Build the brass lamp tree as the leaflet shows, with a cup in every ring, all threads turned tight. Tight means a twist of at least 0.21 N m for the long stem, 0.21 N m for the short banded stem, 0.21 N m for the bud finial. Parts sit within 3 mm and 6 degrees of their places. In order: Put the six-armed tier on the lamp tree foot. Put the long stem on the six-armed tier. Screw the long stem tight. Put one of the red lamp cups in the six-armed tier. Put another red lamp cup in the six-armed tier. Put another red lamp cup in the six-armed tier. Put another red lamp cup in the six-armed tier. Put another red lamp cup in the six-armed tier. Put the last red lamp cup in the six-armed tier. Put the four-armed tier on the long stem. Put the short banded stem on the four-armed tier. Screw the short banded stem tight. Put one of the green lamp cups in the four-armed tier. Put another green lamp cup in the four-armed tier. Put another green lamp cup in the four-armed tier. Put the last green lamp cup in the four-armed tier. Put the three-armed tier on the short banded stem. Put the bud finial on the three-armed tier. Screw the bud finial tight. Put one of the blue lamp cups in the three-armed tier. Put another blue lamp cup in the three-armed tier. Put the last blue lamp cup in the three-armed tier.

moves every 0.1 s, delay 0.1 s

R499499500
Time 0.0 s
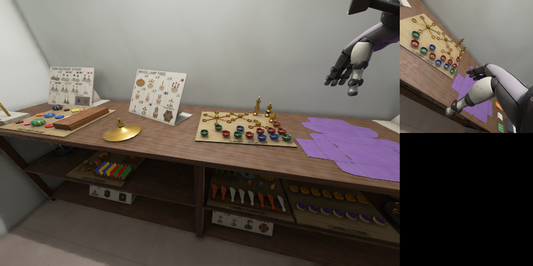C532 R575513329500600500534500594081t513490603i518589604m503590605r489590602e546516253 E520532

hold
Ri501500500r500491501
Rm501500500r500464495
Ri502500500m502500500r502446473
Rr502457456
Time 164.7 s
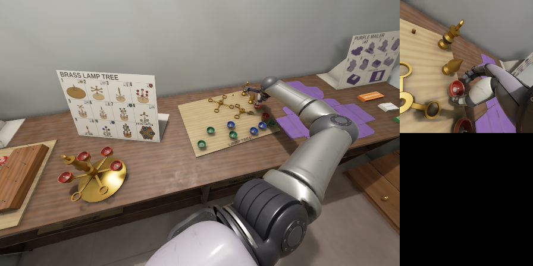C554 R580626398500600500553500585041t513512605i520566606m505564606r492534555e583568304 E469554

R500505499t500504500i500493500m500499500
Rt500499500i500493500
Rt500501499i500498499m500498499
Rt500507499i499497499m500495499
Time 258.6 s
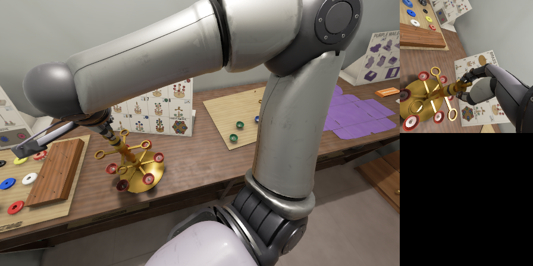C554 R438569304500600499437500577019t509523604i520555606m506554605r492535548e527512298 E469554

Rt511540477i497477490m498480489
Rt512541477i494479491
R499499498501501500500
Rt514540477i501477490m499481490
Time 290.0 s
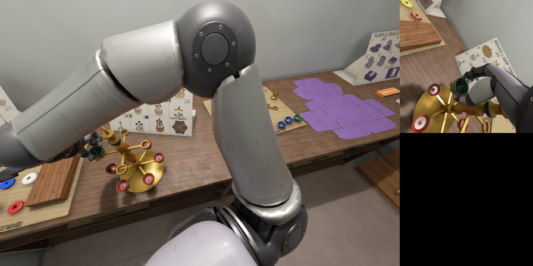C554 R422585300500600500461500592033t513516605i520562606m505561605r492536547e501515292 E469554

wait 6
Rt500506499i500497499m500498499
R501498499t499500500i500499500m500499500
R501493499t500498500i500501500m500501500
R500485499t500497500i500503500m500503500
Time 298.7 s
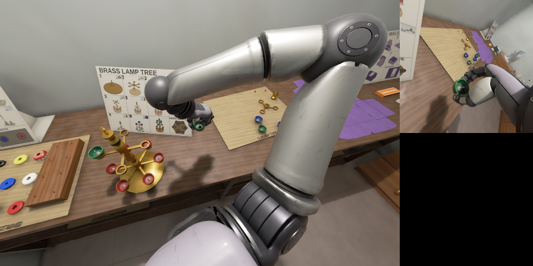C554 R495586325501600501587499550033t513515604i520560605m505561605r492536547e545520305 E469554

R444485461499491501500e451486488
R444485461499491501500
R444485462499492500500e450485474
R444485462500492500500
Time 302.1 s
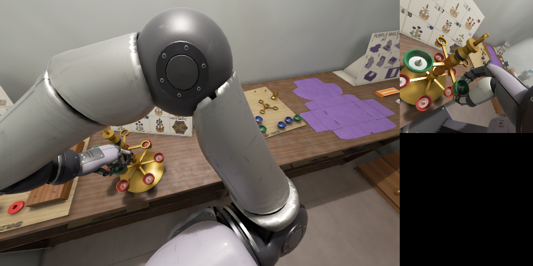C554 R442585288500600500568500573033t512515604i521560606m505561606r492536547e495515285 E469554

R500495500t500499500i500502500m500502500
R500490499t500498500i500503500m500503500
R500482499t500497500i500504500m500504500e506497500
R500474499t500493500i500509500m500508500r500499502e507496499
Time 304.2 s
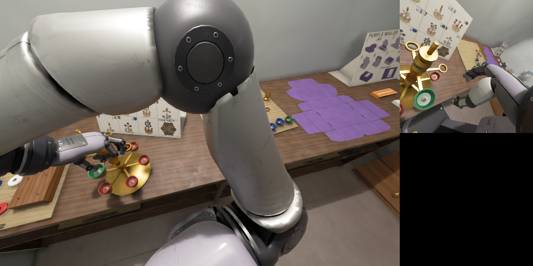C554 R442572288500600500568500573050t512508605i520571606m505571606r492534555e497513283 E469554

hold
hold
hold
hold
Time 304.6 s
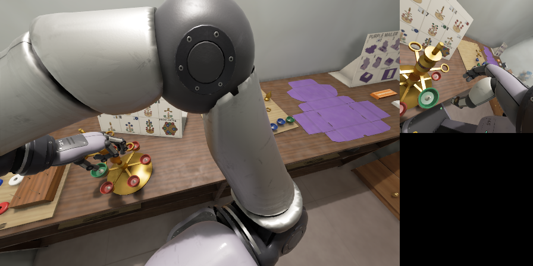C554 R442572288500600500568500573050t512508605i520571606m505571606r492534555e498513283 E469554

hold
hold
R513504509500504500500
R525510519500509500500
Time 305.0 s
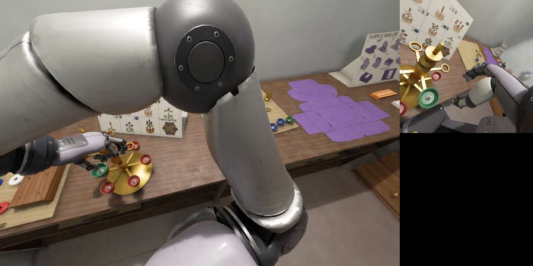C554 R442572288500600500568500573050t512508605i520571606m505571606r492534555e498513283 E469554

R539515531500513501500e529496521
R548518537500516501500e535498525
R553520540500518500500e538499526
R554520541500518500500e538501524
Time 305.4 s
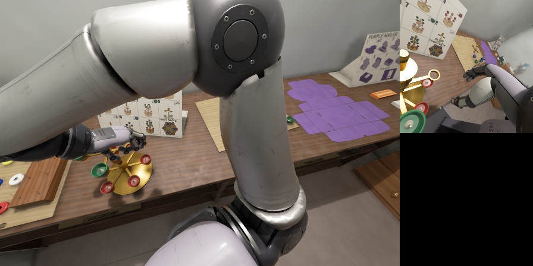C554 R453577297500600500577500564050t512508605i520571606m505571606r492534555e506511289 E469554

R554520541500518499500e538503523
R554520540500518499500e539506521
R554521539500518499500e539508520
R555521538500519500500e539509518
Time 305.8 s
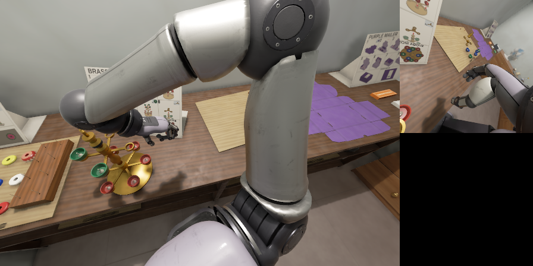C554 R471584311500600500589500546050t512508605i520571606m505571606r492534555e520512297 E469554

R556521537500519500500e540510516
R557521535501518500500e541512513
R558521532501518499500e541514511
R559520530500518499500e541515509
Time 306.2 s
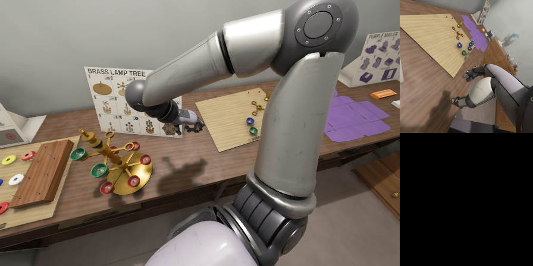C554 R490591324499600500597501526050t512508605i520571606m505571606r492534555e533516303 E469554

R560520529500518499500e541516507
R561520527500518499500e541517505
R562520525501518499500e540518502
R563520523501519499500e539518499
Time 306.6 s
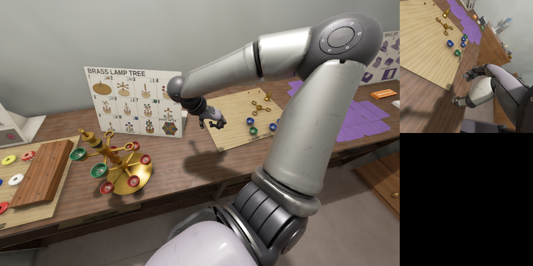C554 R511598335499600499600501504050t512508605i520571606m505571606r492534555e548521306 E469554

R564520522501519499500e538519497
R564520521500518499500e536520496
R564521520500518499500e527514495
R564522520500518499500e512504495
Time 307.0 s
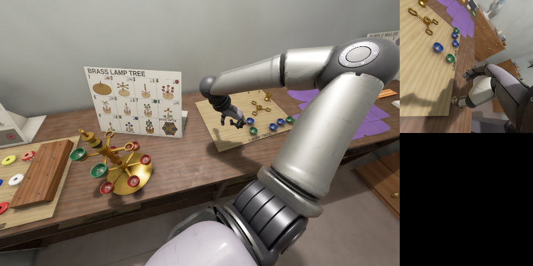C554 R533606343499600499598501482050t512508605i520571606m505571606r492534555e561528305 E469554

R563523520501518499500e498496498
R561523519501517499500e488494503
R551524516501514499500e482496509
R538523513501510499500e481500513
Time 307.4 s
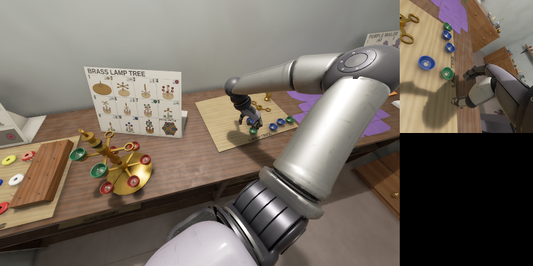C554 R554614349499600499592500462050t512508605i520571606m505571606r492534555e563529305 E469554

R522517508501506499500e486501510
hold
hold
R500499499
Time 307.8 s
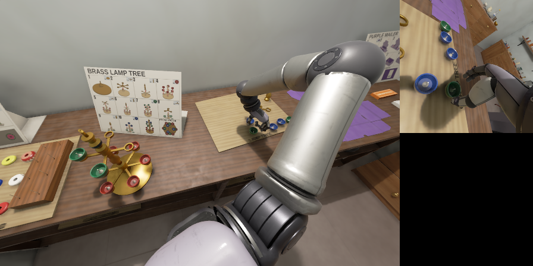C554 R564621353500600499588500453050t512508605i520571606m505571606r492534555e558529308 E469554

hold
hold
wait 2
R498498499
hold
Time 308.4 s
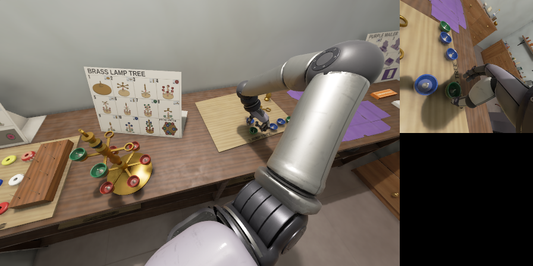C554 R564621353500600500588500453050t512508605i520571606m505571606r492534555e558529308 E469554

hold
hold
hold
R499509499t500505500i500496500m500495500
R499518499
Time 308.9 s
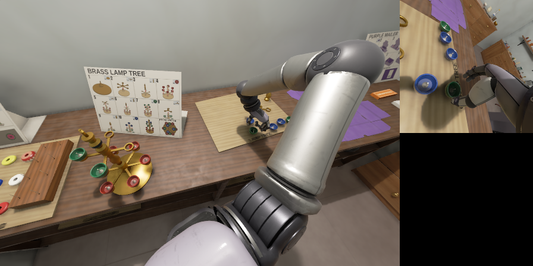C554 R564621353500600500588500453050t512508605i520571606m505571606r492534555e558529308 E469554

R499523500i500496500m500494500
R500520500t500504500i500495500m500494500
R499512499t500504500i500495500m500494500
R499505499t500504500i500495500m500494500
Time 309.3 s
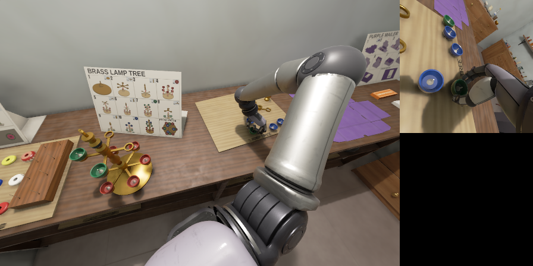C554 R564628353500600500588500453038t512514605i520565606m505563606r492534555e556532311 E469554

Rt500499500i500494500m500499499
Rt500500499i500499500m500498499
Rt500506499i500498499m500496498
Rt501511499i500497499m500495499r500500498
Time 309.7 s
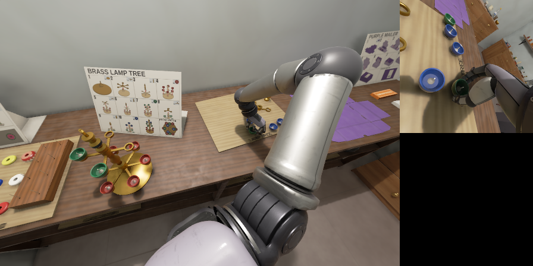C554 R564629353500600500588500453036t512513604i520562606m505561605r492534555e556532312 E469554

Rt501510499
R500498499r500500497
R500493499e504498496
R498485499501499500500r500500498e504493493
R491474497501496500500r500500498e497483488
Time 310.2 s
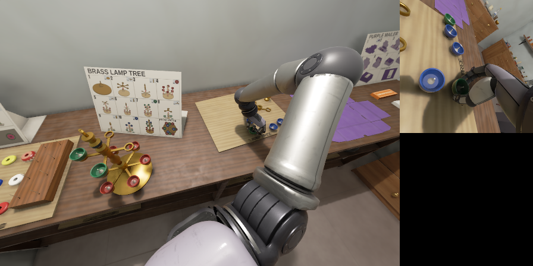C554 R564628353500600500588500453034t513515604i520562605m505561605r492534553e556532311 E469554

R483466495500491500500e484472485
R471466492500485500500r500500498e470466483
R463471490500480500500e460465482
R457476489500477500500r500501498e459469482
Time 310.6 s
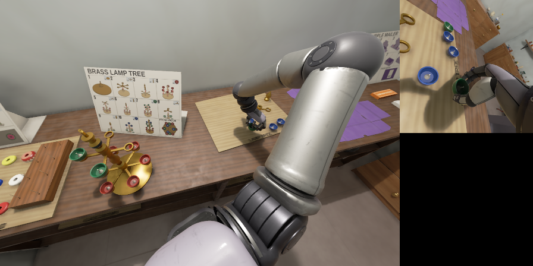C554 R559619352500600500592500462034t513515604i520562605m505561605r492534550e552524307 E469554

R456480489500476500500t501509499i499496500m500495499e468475481
R456482489500475500500t501511498i499495499m500494498r500501498e477481482
R456483489500475500500t501512498e484484482
R455483489500476500500r500501499e487486483
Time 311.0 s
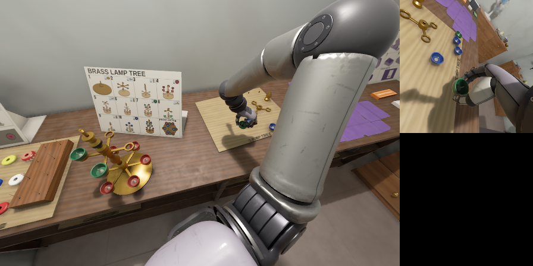C554 R545611348500600501599500489034t513515604i520562606m505561606r492535548e541515300 E469554

R455484489500476500500e489488484
R455485489500476500500t500508499i499496499m500496499e490490484
R455485489500475500500e491491485
R455485489500475500500e491491486
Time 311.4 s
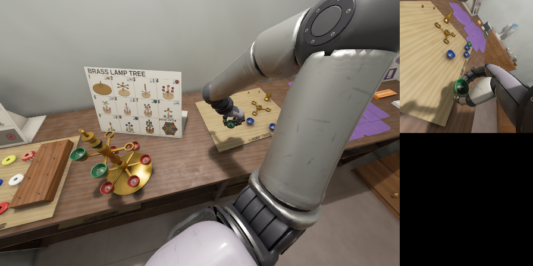C554 R530606345500600501598500517034t513515604i520562605m505561605r492536547e536510295 E469554

R455484488500476500500e494493488
R456485488499476500500e499495491
R456485489499476500500e500497493
R455485489500476500500e498497493
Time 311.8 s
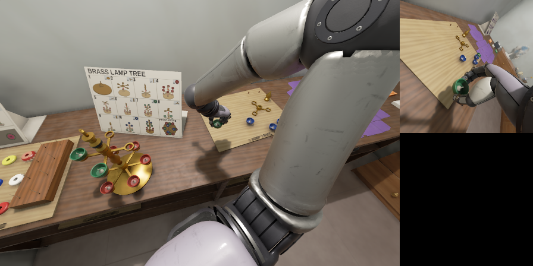C554 R514601341500600500589500545034t513515604i520562605m505561605r492536547e534508290 E469554

R455485489500476500500
R455485488500475500500
R455485489500475500500
R455485489500475501500
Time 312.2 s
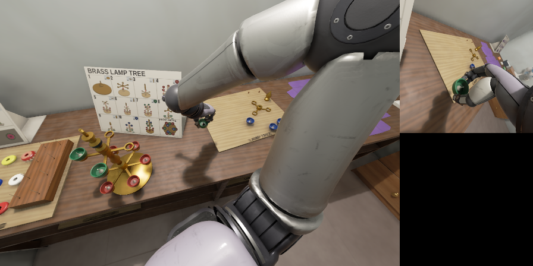C554 R499596337501600500573499569034t513515604i520562605m505561605r492536547e532506288 E469554

R455485489500476501500e495499498
R455485489500476500500e498501503
R455485489500476500500e502505513
R455485489500475500500e505509521
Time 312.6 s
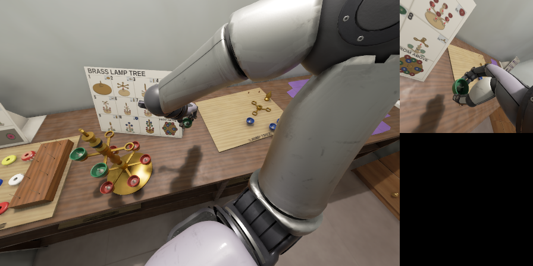C554 R484591334500600500550499587034t513515604i520562605m505561605r492536547e530506287 E469554

R455485489500476501500t500510499m500495499e503509520
R456485489500476501500e497507514
R456485489500476500500
R455485488500475500500
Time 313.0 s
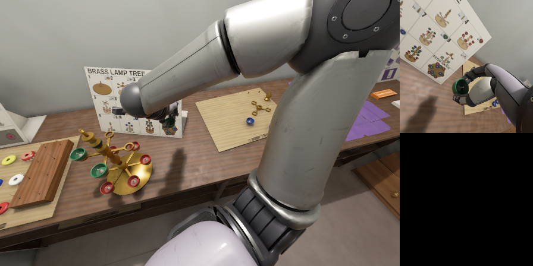C554 R469586330500600500523500597034t512515605i520562605m505561605r492536547e530509292 E469554

R455485488500475500500
R455485489500475501500
R455485489500476501500t501511498e487506508
R455486489500476500500
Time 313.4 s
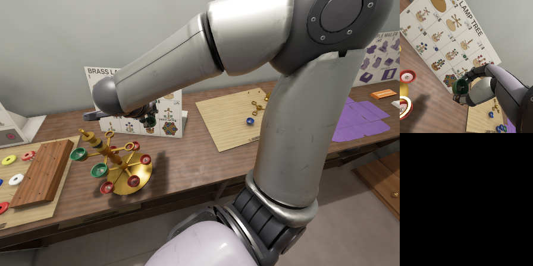C554 R454581326500600500494500600034t512515605i520562605m505561606r492536547e526509293 E469554

R455487489500476500500t501512498i500495500m500494499
R456489489500475500500i500494499m500494498
R456490488500475501500
R456494488500475501500
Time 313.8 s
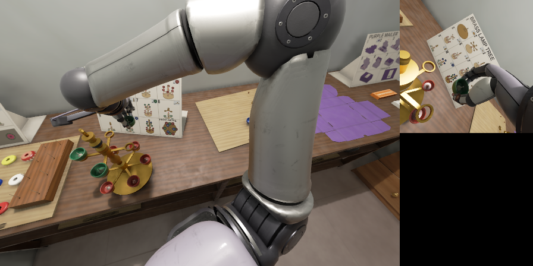C554 R439577323501600500466500594034t512515605i520562605m505561606r492536547e520512296 E469554

R457499489500477501500
R464509491500481500500
R473516493500486500500
R485515496500491500500t501510498i499496499m500495499
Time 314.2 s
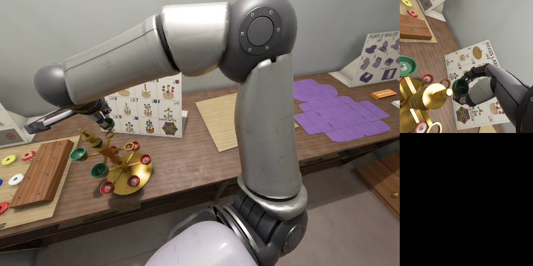C554 R425576319500600500442500581033t512515605i520561605m505561605r492536547e512515299 E469554

Rt500508498m500496499
hold
R500500499i499496500
Rt501508499
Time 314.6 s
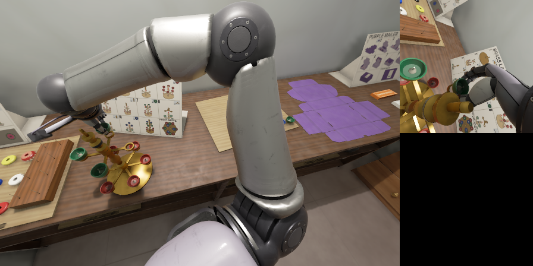C554 R421580318500600500436500577034t512515604i520562605m505561605r492536547e510517300 E469554

hold
hold
hold
hold
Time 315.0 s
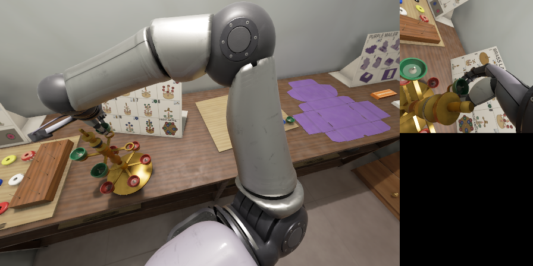C554 R421580318500600500436500577034t513515604i520562606m505561605r492536547e510517300 E469554

R501500499
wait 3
R499503500
R498507501
R499510501
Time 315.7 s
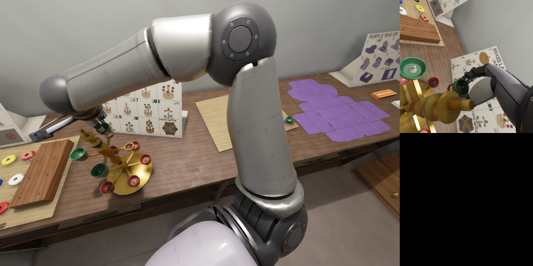C554 R421581318500600500436500577034t513515604i520562606m505561605r492536547e510517300 E469554

R499510500
R500508499
R500506499
hold
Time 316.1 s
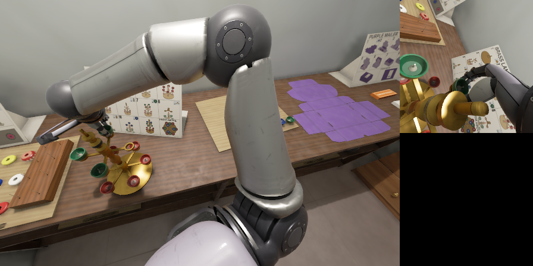C554 R421584319500600500436500577034t513515604i520562606m505561605r492536547e509518300 E469554

hold
hold
hold
Rt500504500i500498500m500498500
R500498499t500501500i500499500m500499500
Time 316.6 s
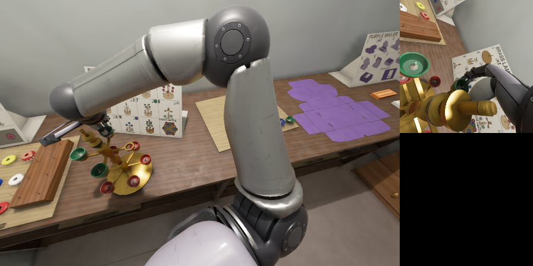C554 R421585319500600500436500577034t513515604i520562606m505561605r492536547e508518300 E469554

R500493499t500499500i500502500m500502500
R500487499t500497500i500503500m500503500
R503475500500502500500t500496500i500504500m500504500
R509464501500505500500t500494500i500508500m500508500r500499502
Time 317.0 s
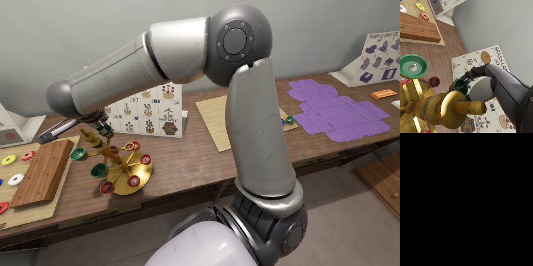C554 R421582319500600500436500577039t512512604i520564606m505564606r492536547e509517300 E469554

R520456504500510501500t500496500i500506500r500499504e521488493
R531453507500515500500r500499504e527486491
R539453510500520500500r500499505e529485489
R542454510500522500500r500499504
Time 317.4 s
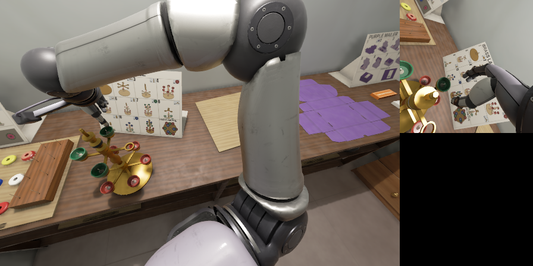C554 R428568321500600500446500584050t512508604i520570606m505571606r492535551e515514298 E469554

R543456510500522500500
R543457510500522500500r500500502
R543458511500522499500e524494491
R543459511500522499500e522501502
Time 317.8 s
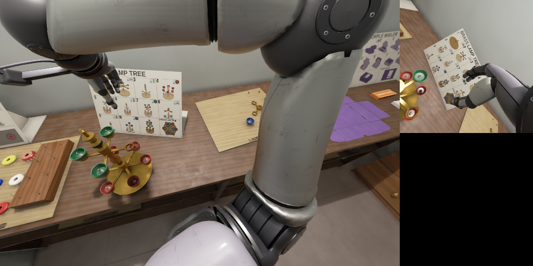C554 R443553325499600500470499595051t512508604i520571606m505571606r492534555e525509293 E469554

R543459511500523499500e520504506
R542461511500522499500
R537465509500520500500
R530472507500516500500
